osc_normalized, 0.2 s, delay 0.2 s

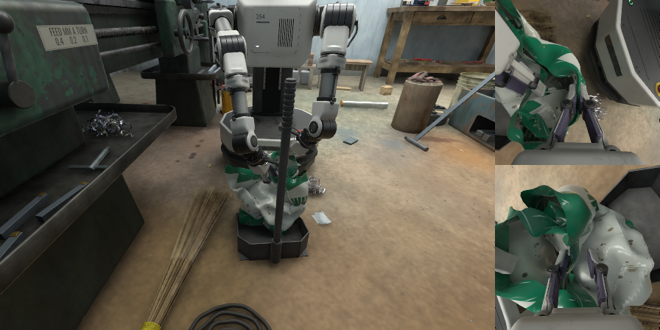R 536 27 209, -28 48 -83, 81 -35 -47, 34. L 465 66 280, -49 -46 -75, -87 34 36, 2. Camera 1303 -1 733, -85 -8 -52, -10 100 0

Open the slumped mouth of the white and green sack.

[0.000, 0.000, 0.000, 0.000, 0.000, 0.000, 0.30, 0.000, 0.000, 0.000, 0.000, 0.000, 0.000, 1.00]
